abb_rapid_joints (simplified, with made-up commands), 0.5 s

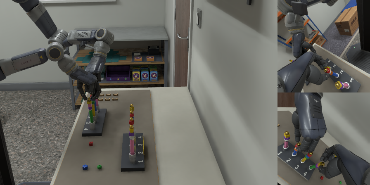R joints 47 -12 -63 109 -15 -67 7, 411 -82 938, -1 0 -100, 99 11 -1, 17, tips 15 30 124, 23 60 125, 6 64 125, -10 41 58, -22 41 53. L joints 23 34 -55 77 64 -91 -79, 411 29 940, 0 0 -100, 39 92 0, 17, tips 15 -31 125, 24 -64 126, 6 -63 125, -10 -41 58, -22 -41 53. Torso joints 729. Base. Camera 631 -1270 1462, -1 92 -39, 100 0 -3
T_ROB_R: MoveAbsJ [47.3,-12.1,-63.4,109.2,-15.4,-66.9,6.8], v10, fine, tool0;
T_ROB_R: g_MoveTo 16.6;
T_ROB_R: Set_thumb [15.4,30.4,123.8];
T_ROB_R: Set_index [23.0,59.9,124.8];
T_ROB_R: Set_middle [6.5,63.9,125.0];
T_ROB_R: Set_ring [-9.7,40.9,58.0];
T_ROB_R: Set_little [-21.6,41.0,52.7];
T_ROB_L: MoveAbsJ [23.1,33.8,-55.5,77.0,64.0,-90.9,-79.4], v10, fine, tool0;
T_ROB_L: g_MoveTo 17.3;
T_ROB_L: Set_thumb [14.7,-31.1,124.6];
T_ROB_L: Set_index [24.3,-63.5,125.5];
T_ROB_L: Set_middle [6.4,-63.4,124.8];
T_ROB_L: Set_ring [-10.4,-41.4,58.1];
T_ROB_L: Set_little [-22.3,-40.9,53.0];
Set_torso [729.1];
Set_base [0.0,0.0,0.0];

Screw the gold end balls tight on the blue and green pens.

T_ROB_R: MoveAbsJ [43.9,5.9,-52.2,101.5,32.2,-79.9,-47.7], v150, fine, tool0;
T_ROB_R: g_MoveTo 18.2;
T_ROB_R: Set_thumb [15.4,30.5,124.7];
T_ROB_R: Set_index [23.7,63.1,125.3];
T_ROB_R: Set_middle [6.4,63.7,124.8];
T_ROB_R: Set_ring [-9.7,40.9,63.4];
T_ROB_R: Set_little [-21.5,39.6,57.1];
T_ROB_L: MoveAbsJ [34.6,10.5,-55.5,98.7,31.7,-75.2,-38.3], v200, fine, tool0;
T_ROB_L: g_MoveTo 18.1;
T_ROB_L: Set_thumb [14.8,-30.2,124.6];
T_ROB_L: Set_index [23.3,-63.6,125.5];
T_ROB_L: Set_middle [6.4,-62.8,124.9];
T_ROB_L: Set_ring [-10.3,-40.9,65.0];
T_ROB_L: Set_little [-22.0,-40.0,57.8];
Set_base [-0.1,0.2,0.0];
